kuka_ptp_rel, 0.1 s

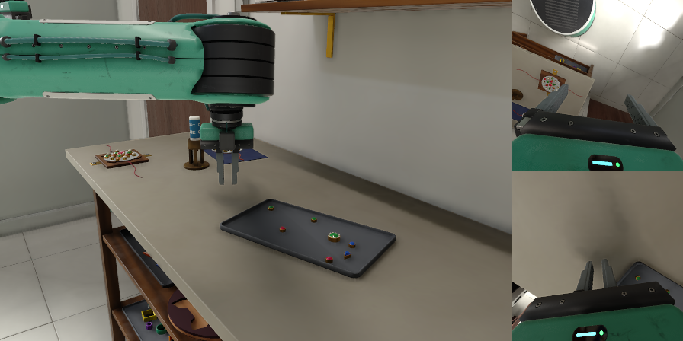R joints 90 53 -101 104 -93 79 5, 572 -290 850, 0 0 -100, 72 -70 0, 17. L joints 152 72 -129 119 115 -100 43, 426 391 1112, 0 0 -100, 0 100 0, 110. Torso joints 574. Base. Camera -57 -948 1174, 70 64 -32, 67 -74 0

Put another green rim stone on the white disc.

R: PTP_REL {A1 -0.19, A2 2.15, A3 0.32, A4 -1.32, A5 0.26, A6 0.05, A7 -3.52}
